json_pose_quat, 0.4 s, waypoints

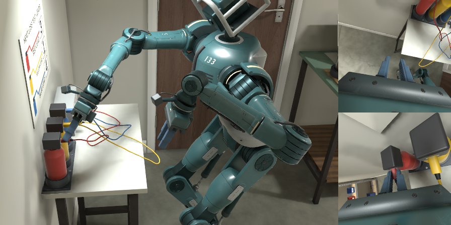R 636 168 183, 60 40 -70, -12 -81 -57, 12. L 367 340 247, 39 -8 -92, -17 -99 2, 27. Base. Camera 645 1280 966, -25 -81 -53, -96 28 3
{"right": {"position": [0.636, 0.168, 0.183], "rotation": [0.267, -0.909, 0.149, -0.284], "gripper": 0.012}, "left": {"position": [0.367, 0.340, 0.247], "rotation": [0.024, 0.976, -0.081, 0.202], "gripper": 0.027}, "base": [0.000, 0.000, 0.000]}

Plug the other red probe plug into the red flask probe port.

{"right": {"position": [0.633, 0.166, 0.183], "rotation": [0.267, -0.906, 0.151, -0.292], "gripper": 0.000}, "left": {"position": [0.368, 0.340, 0.247], "rotation": [0.025, 0.976, -0.081, 0.201]}}
